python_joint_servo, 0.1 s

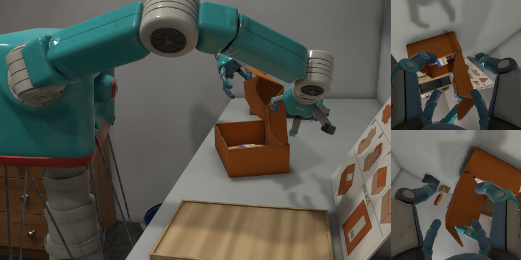R joints 109 51 -127 65 15 57 4, 611 -164 184, 8 81 -58, -95 24 21, 79, tips 0 -46 123, 46 0 123, 0 46 123, -47 0 124. L joints 70 80 -64 103 122 -44 -113, 533 243 171, 31 -68 -66, 79 58 -22, 80, tips 0 47 123, 46 0 123, 0 -47 123, -46 0 123. Torso joints 308. Base. Camera 354 -1105 447, 2 96 -30, 100 -3 -4
right.servo_j([1.907, 0.887, -2.214, 1.138, 0.264, 0.992, 0.073])
right.gripper.move(0.079)
right.move_thumb(0.000, -0.046, 0.123)
right.move_index(0.046, 0.000, 0.123)
right.move_middle(0.000, 0.046, 0.123)
right.move_ring(-0.047, 0.000, 0.124)
left.servo_j([1.227, 1.394, -1.118, 1.795, 2.131, -0.762, -1.975])
left.gripper.move(0.080)
left.move_thumb(0.000, 0.047, 0.123)
left.move_index(0.046, 0.000, 0.123)
left.move_middle(0.000, -0.047, 0.123)
left.move_ring(-0.046, 0.000, 0.123)
torso.move(0.308)
base.move(0.000, 0.000, 0.000)

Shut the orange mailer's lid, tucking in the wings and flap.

right.servo_j([1.907, 0.887, -2.213, 1.138, 0.264, 0.992, 0.072])
right.move_middle(0.000, 0.047, 0.123)
left.servo_j([1.181, 1.283, -1.045, 1.576, 2.325, -0.852, -2.280])
left.gripper.move(0.081)
left.move_index(0.047, 0.000, 0.122)
left.move_ring(-0.047, 0.000, 0.123)
